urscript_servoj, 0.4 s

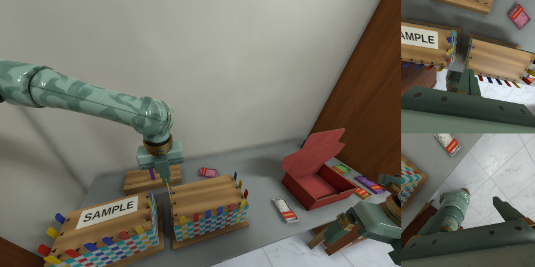R joints 114 68 -108 131 -117 103 -150, 357 -282 1037, 0 0 -100, 0 -100 0, 110. L joints 136 47 -126 128 132 -84 125, 369 206 1070, 0 0 -100, 53 -85 0, 0. Torso joints 353. Base. Camera 145 26 1409, 80 25 -55, 30 -95 0
servoj([1.9962, 1.1908, -1.8802, 2.2933, -2.0491, 1.7927, -2.6205]) # right
rq_move(0) # right
servoj([2.3701, 0.8205, -2.2072, 2.2374, 2.3064, -1.4594, 2.1890]) # left
rq_move(255) # left
set_torso([0.353])
set_base([0.000, 0.000, 0.0000])

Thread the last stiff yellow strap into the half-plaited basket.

servoj([1.9962, 1.1916, -1.8803, 2.2939, -2.0494, 1.7925, -2.6206]) # right
servoj([2.1463, 0.8200, -2.2194, 2.2492, 2.0301, -1.3592, 2.2484]) # left
